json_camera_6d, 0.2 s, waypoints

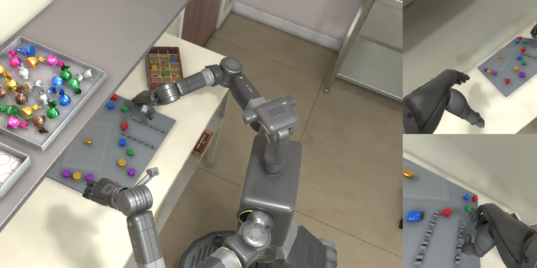R -234 -81 1861, -14 62 77, -74 -58 33, 19, tips 17 23 106, 17 70 107, 6 43 74, -10 40 66, -21 39 59. L -275 192 1386, -15 46 87, 81 57 -16, 96, tips 15 12 123, 21 -106 124, 4 -106 125, -13 -107 122, -28 -104 102. Base. Camera 1495, 13 -62 -77
{"right": {"position": [-0.234, -0.081, 1.861], "rotation": [-0.659, 0.526, -0.537, -0.739, -0.584, 0.334], "gripper": 0.019, "thumb": [0.017, 0.023, 0.106], "index": [0.017, 0.070, 0.107], "middle": [0.006, 0.043, 0.074], "ring": [-0.010, 0.040, 0.066], "little": [-0.021, 0.039, 0.059]}, "left": {"position": [-0.275, 0.192, 1.386], "rotation": [0.571, -0.682, 0.458, 0.808, 0.566, -0.165], "gripper": 0.096, "thumb": [0.015, 0.012, 0.123], "index": [0.021, -0.106, 0.124], "middle": [0.004, -0.106, 0.125], "ring": [-0.013, -0.107, 0.122], "little": [-0.028, -0.104, 0.102]}, "base": [0.000, 0.000, 0.000]}

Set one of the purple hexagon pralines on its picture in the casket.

{"right": {"position": [-0.240, -0.027, 1.815], "rotation": [-0.535, 0.611, -0.583, -0.834, -0.494, 0.247], "gripper": 0.019, "thumb": [0.016, 0.023, 0.106], "index": [0.017, 0.070, 0.107], "middle": [0.006, 0.043, 0.074], "ring": [-0.010, 0.040, 0.066], "little": [-0.021, 0.039, 0.059]}, "left": {"position": [-0.275, 0.192, 1.386], "rotation": [0.571, -0.681, 0.458, 0.808, 0.566, -0.165], "gripper": 0.096, "thumb": [0.015, 0.012, 0.123], "index": [0.021, -0.106, 0.124], "middle": [0.004, -0.106, 0.125], "ring": [-0.013, -0.107, 0.122], "little": [-0.028, -0.104, 0.102]}, "base": [0.000, 0.000, 0.000]}
